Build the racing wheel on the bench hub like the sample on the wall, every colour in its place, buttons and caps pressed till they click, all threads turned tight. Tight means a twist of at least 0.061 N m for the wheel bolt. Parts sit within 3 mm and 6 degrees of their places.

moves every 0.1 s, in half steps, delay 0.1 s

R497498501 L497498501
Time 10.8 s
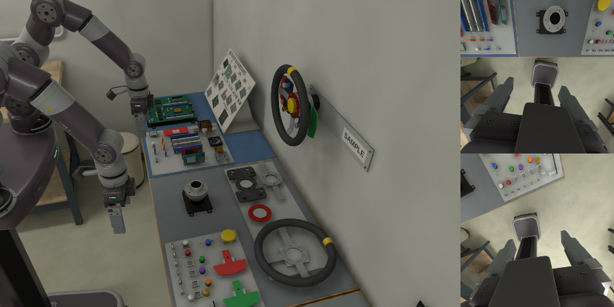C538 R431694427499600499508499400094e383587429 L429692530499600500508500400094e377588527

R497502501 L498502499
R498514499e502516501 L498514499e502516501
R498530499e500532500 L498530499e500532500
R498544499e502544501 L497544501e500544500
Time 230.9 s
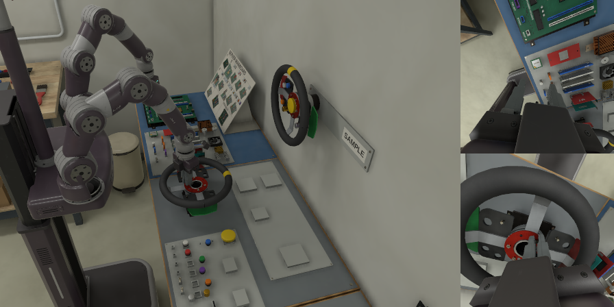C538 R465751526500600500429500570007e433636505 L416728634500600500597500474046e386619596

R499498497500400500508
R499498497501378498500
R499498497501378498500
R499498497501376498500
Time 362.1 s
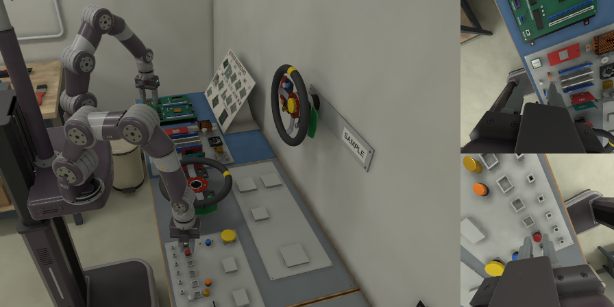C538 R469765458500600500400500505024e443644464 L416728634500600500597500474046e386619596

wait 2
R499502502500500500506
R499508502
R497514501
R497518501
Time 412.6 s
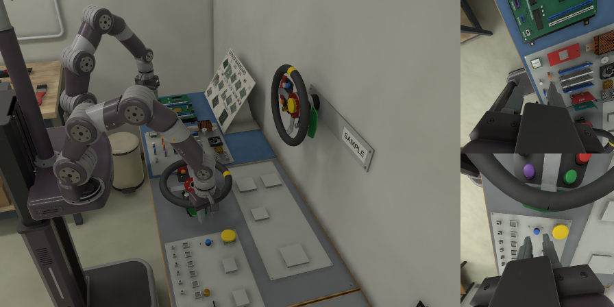C538 R485752472499600500585500552024e444639474 L416728634500600500597500474046e386619596

R505574478499502497500
R502556490
R500534496
R498518499
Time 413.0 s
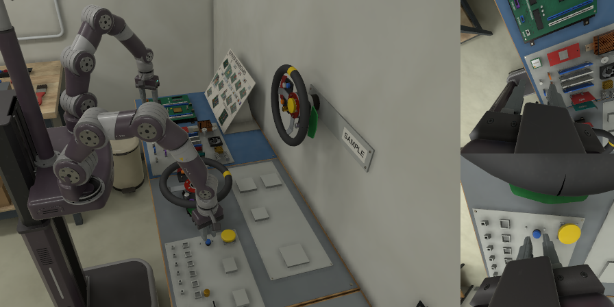C538 R486764469500600500586500551024e450648472 L416728634500600500597500474046e386619596

hold
R498500499
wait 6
R497498501
hold
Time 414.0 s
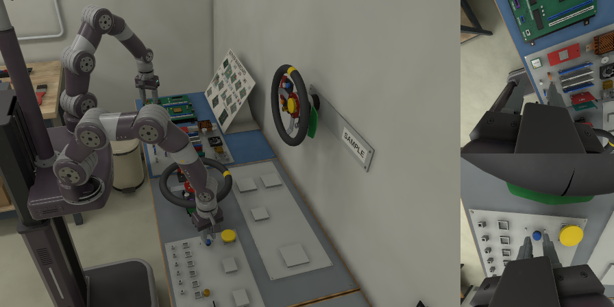C538 R486765469500600500586500551024e450648472 L416728634500600500597500474046e386619596

hold
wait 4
R498504499500500500506
R498510499
R498516499
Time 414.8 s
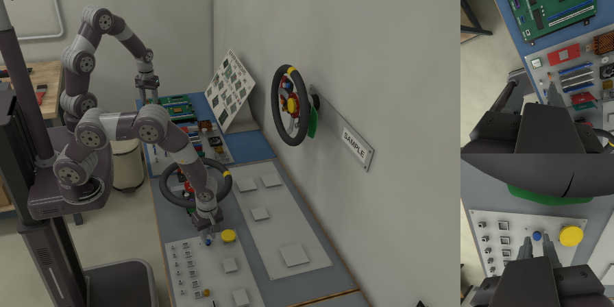C538 R486766469500600500586500551030e450649472 L416728634500600500597500474046e386619596

R498518499500500500500
R498514499
R498508499
R498504499
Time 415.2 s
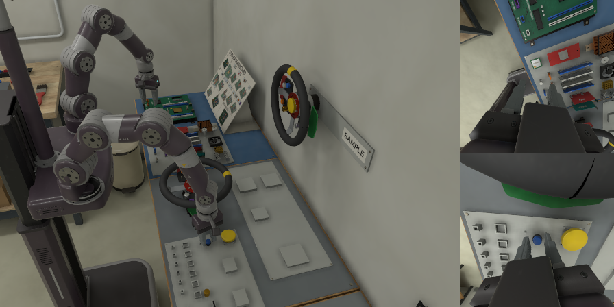C538 R486769469500600500586500551030e452652472 L416728634500600500597500474046e386619596

hold
R498498499
hold
hold
hold
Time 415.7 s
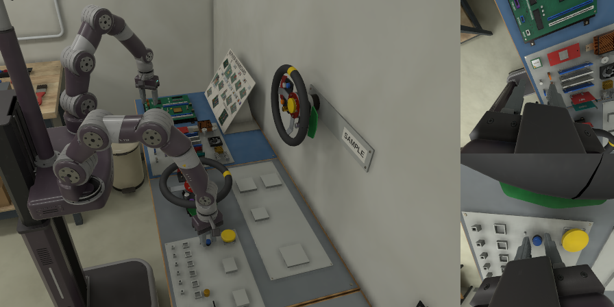C538 R486769469500600500586500551030e452652472 L416728634500600500597500474046e386619596

R498498499500500500470
hold
hold
hold
R498494499
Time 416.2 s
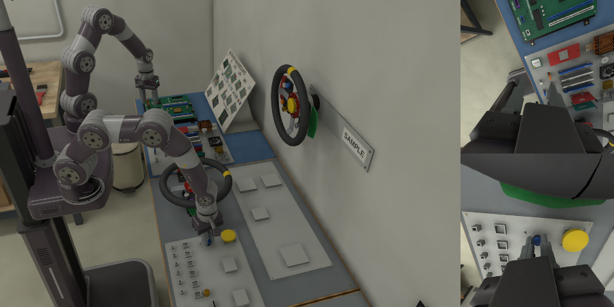C538 R486769469500600500586500551016e452652472 L416728634500600500597500474046e386619596

R498484499
R498462499
R497436501
R500410506
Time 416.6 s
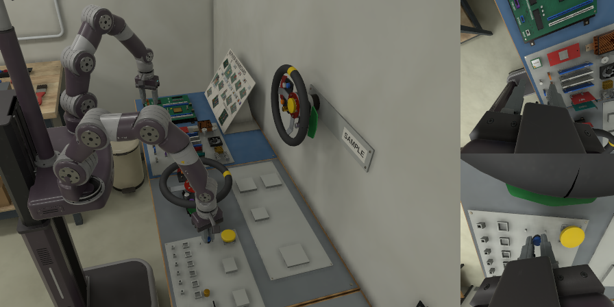C538 R486762469501600500586500551016e448646472 L416728634500600500597500474046e386619596

R498392516
R496390535501496503500
R493402560501494503500
R492426583501494503500
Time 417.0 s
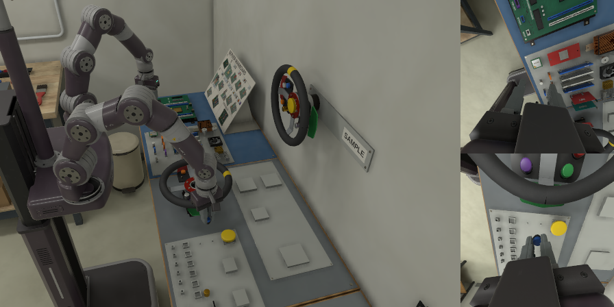C538 R486741476500600500585500553016e438633477 L416728634500600500597500474046e386619596

R490454604502494501500
R490478619502494501500
R488496625502494501500
R487506627502494501500
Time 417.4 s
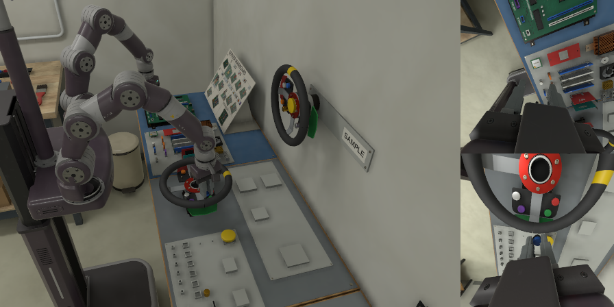C538 R484735499500600499582500557016e435630488 L416728634500600500597500474046e386619596

R486508628502494501500
R486508628502496501500
R487510627502496501500
R490518615504494500500
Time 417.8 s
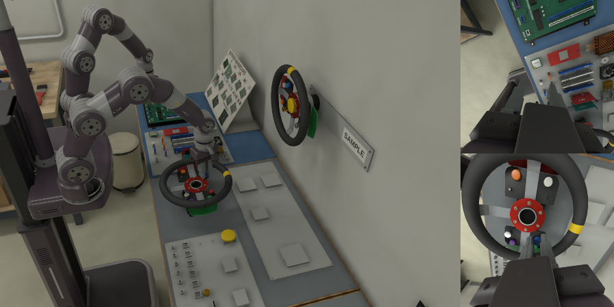C538 R482737525500600498580501559016e436635502 L416728634500600500597500474046e386619596

R491532591
R492544562502498501500
R495550533
R497542512
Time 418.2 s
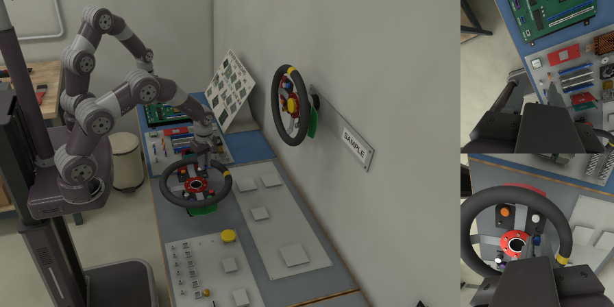C538 R481745540499600499579501561016e438642511 L416728634500600500597500474046e386619596

R497526501
R496512498
hold
R499500497
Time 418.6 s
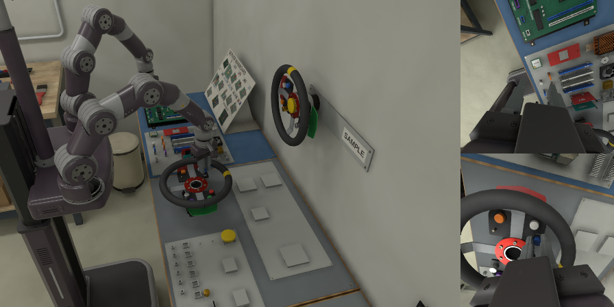C538 R481749540500600500579501561016e439644512 L416728634500600500597500474046e386619596

hold
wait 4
R497498497
hold
hold
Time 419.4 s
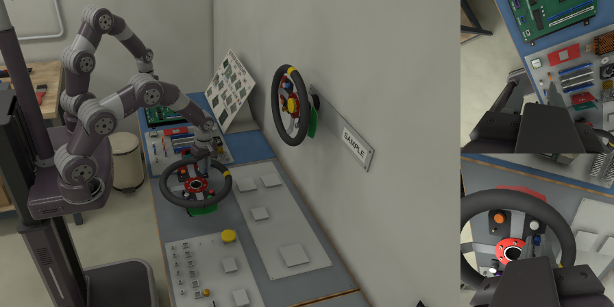C538 R481749540500600500579501561016e439644512 L416728634500600500597500474046e386619596

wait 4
R500500496501498498500
R502500496
R501502498
R499504497
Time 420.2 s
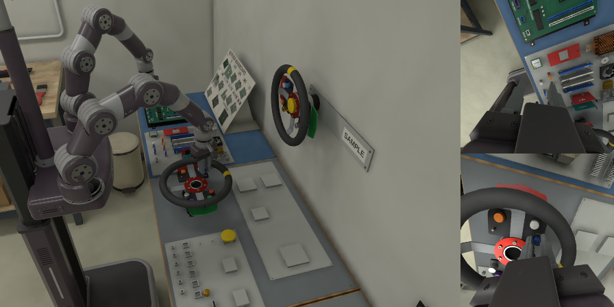C538 R481749540500600500578500562016e439645512 L416728634500600500597500474046e386619596

R499506497
R499508497
hold
hold
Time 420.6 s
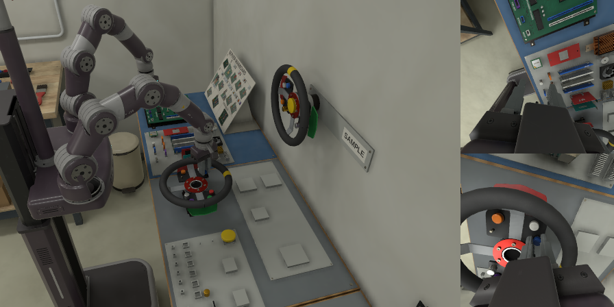C538 R481751540500600500578500562016e440645512 L416728634500600500597500474046e386619596

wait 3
R499504497
R499510497
R499512497
R499514497
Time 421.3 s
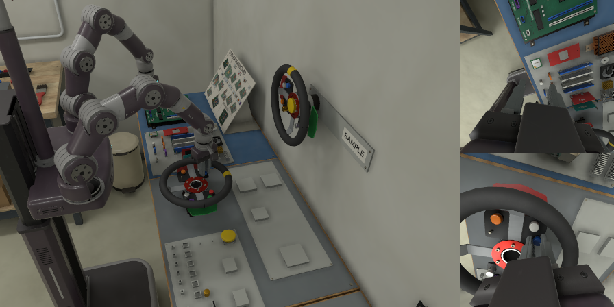C538 R481751540500600500578500562016e440646512 L416728634500600500597500474046e386619596

R499520497
R497524497
hold
hold
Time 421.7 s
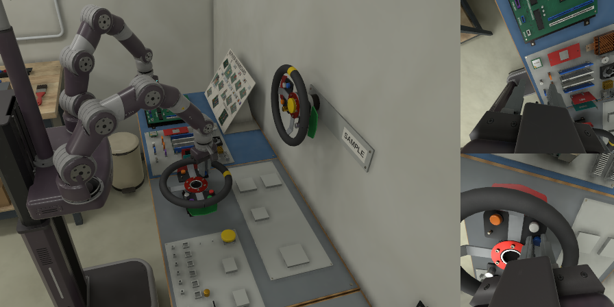C538 R481752540501600500579499562017e440647512 L415728634500600500597499474046e386619597

R500512496
R500504496
R500498496
R500494496
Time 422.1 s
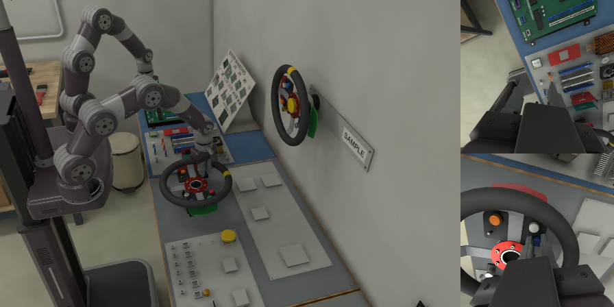C538 R481752540500600500579500562016e440647512 L416728634500600500597500474046e386620596

hold
hold
hold
hold
hold
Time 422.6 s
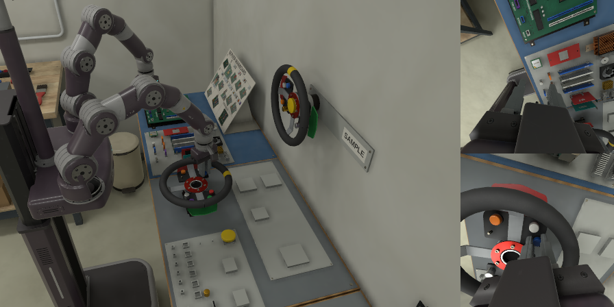C538 R481752540500600500579500562016e440646512 L416728634500600500597500474046e386619596

R499498497
hold
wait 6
R499498497500500500510
R499496497500500500507
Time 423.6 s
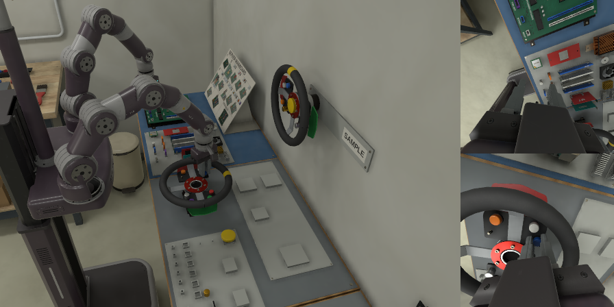C538 R481752540500600500579500562024e440646512 L416728634500600500597500474046e386619596

hold
R499496497
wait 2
R497496497
R497486497
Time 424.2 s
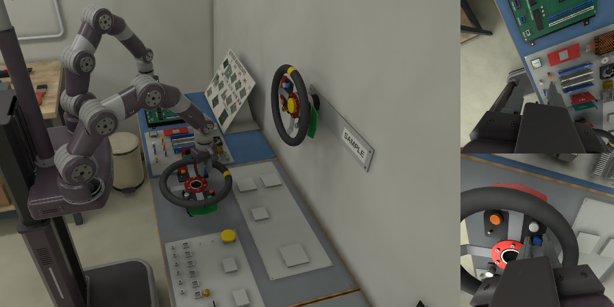C538 R481752540500600500578500562023e440646512 L416728634500600500597500474046e386619596

R499474493
R499456480500502500500
R501444460500504500500
R504446428500508500500
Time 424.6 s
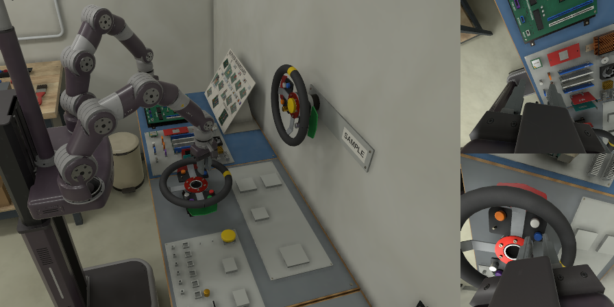C538 R481745537500600500579500561023e438640508 L416728634500600500597500474046e386619596

R504460402500510500500
R506478381500510500500
R506490370500510500500
R506496364500512500500
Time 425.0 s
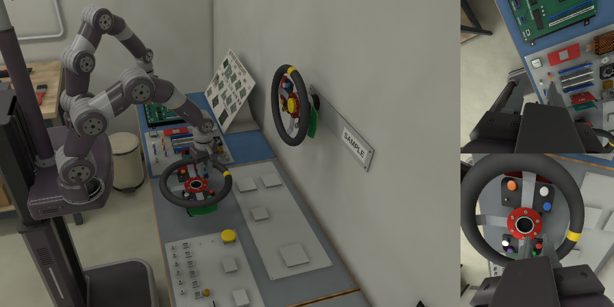C538 R482738517501600501583499556023e436633495 L416728634500600499597500474046e386619596

R506496364497512501500
R506500364497512501500
R503504365498514499500
R505510366498514499500
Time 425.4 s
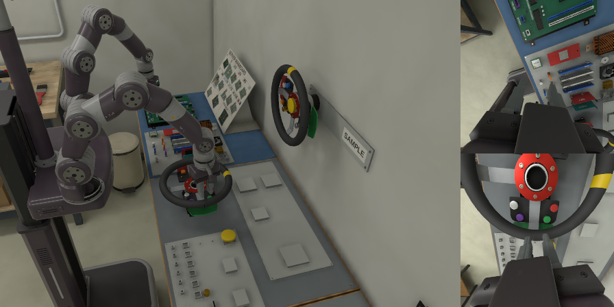C538 R484738489500600501588499548023e436631481 L416728634500600499597500474046e386619596

R505520368497512501500
R505532368497512501500
R506540370498512499500
R505544372498512499500
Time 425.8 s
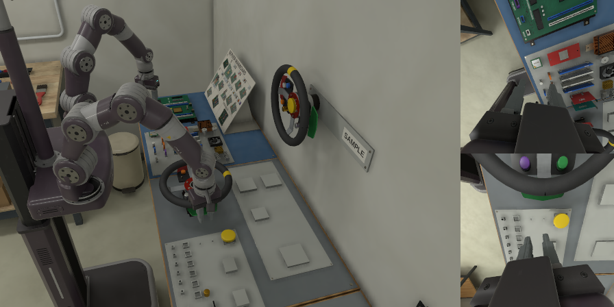C538 R485743463500600501592500540023e440635467 L416728634500600500597500474046e386619596

R505546372496512498500
R504546374496512498500
R504546379498512499500
R504550391498512499500
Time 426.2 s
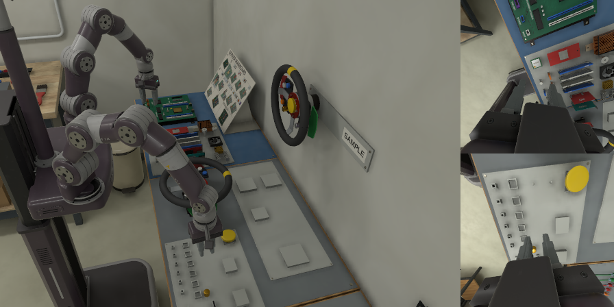C538 R486752437500600501595500532023e444644452 L416728634500600500597500474046e386619596

R502552410498510499500
R500550442
R500544468496502498500
R499530487
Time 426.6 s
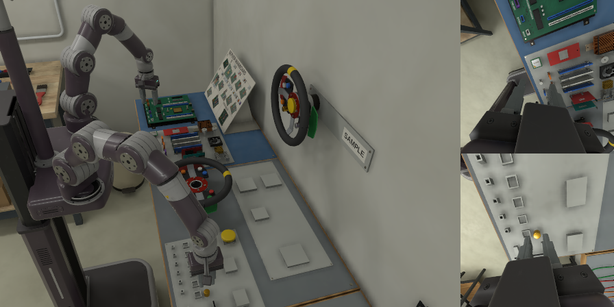C538 R487763421500600501596500527023e447655443 L416728633500600500597500474046e386619596

R498516495
R498506499
hold
hold
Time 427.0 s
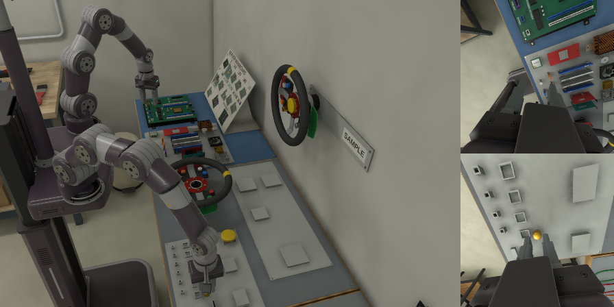C538 R487766420500600500596500527023e447656442 L416728634500600500597500474046e386619596

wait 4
R497498501
R498498504
hold
hold
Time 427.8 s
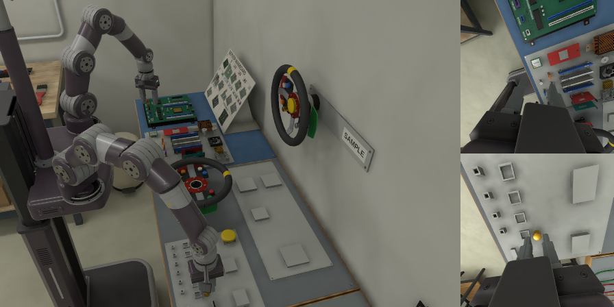C538 R487766420500600500596500527023e447656443 L416728634500600500597500474046e386619596

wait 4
R497502501500502500507
R497508503
R497514503500500500500
R497516501
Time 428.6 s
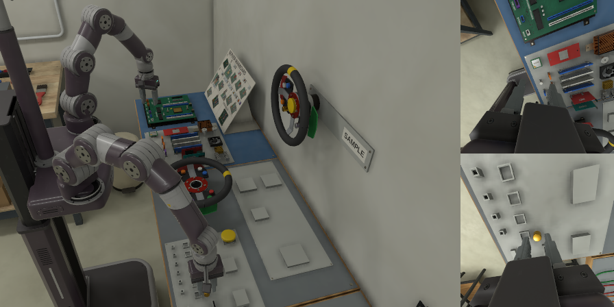C538 R486767421500600500597500526030e448657443 L416728634500600500597500474046e386619596

R498514499
R498508499
hold
R499500502
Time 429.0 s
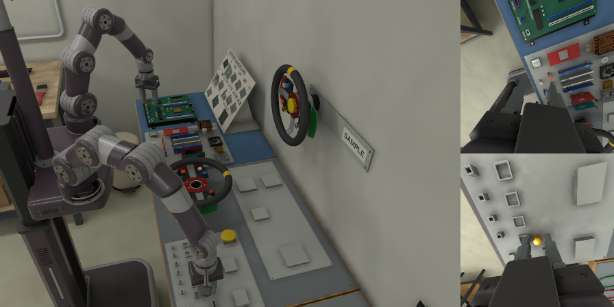C538 R486770421500600500597500526030e448659442 L416728634500600500597500474046e386619596

hold
hold
R498496499
hold
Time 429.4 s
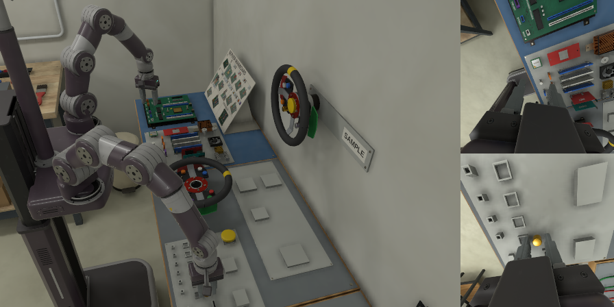C538 R487770421500600500597500526030e448659442 L416728634500600500597500474046e386619596

hold
hold
R497498501500500500469
hold
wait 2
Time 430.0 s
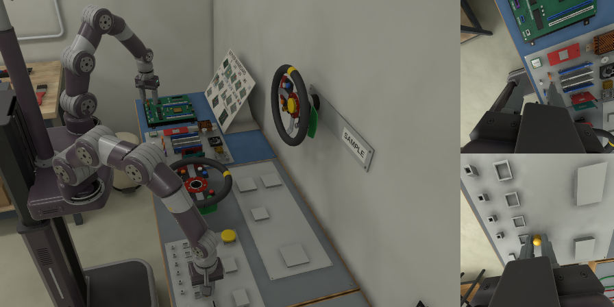C538 R486770421500600500597500526017e448659442 L416728634500600500597500474046e386619596

R498492499
R498482499
R497460501
R497432507
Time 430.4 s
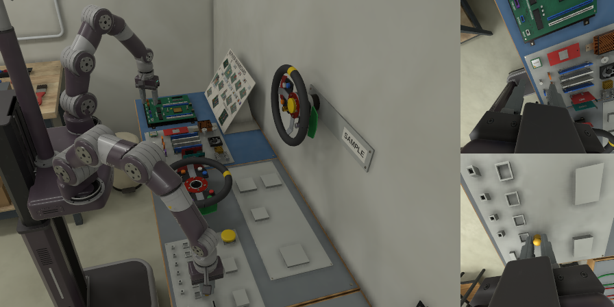C538 R486767421500600500597500526017e447656443 L416728634500600500597500474046e386619596

R493412523
R485404546502504501500
R480414574502508501500
R473432602502510501500
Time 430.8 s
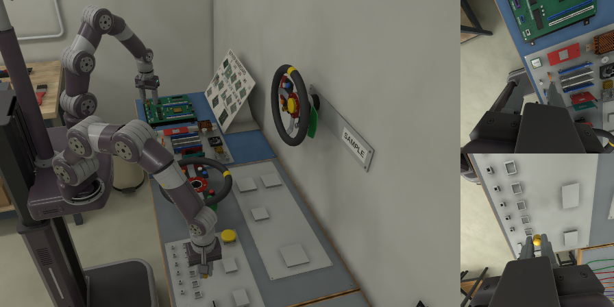C538 R485750427501600500597499524017e443645448 L416728634500600500597500474046e386619596

R468450621501512503500
R467458627501514503500
R466462629504514502500
R464466630504512502500
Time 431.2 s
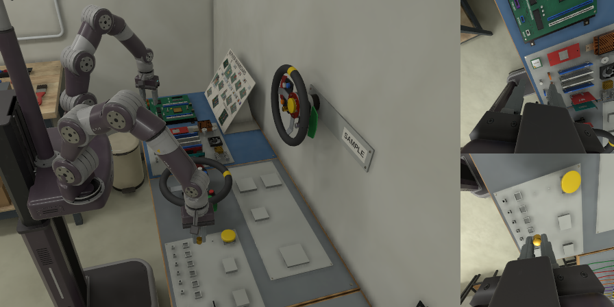C538 R478739455501600499599500514017e433630466 L416728634500600500597500474046e386619596

R463470632504512502500
R465476633504514502500
R465486633504514502500
R462496634504512502500
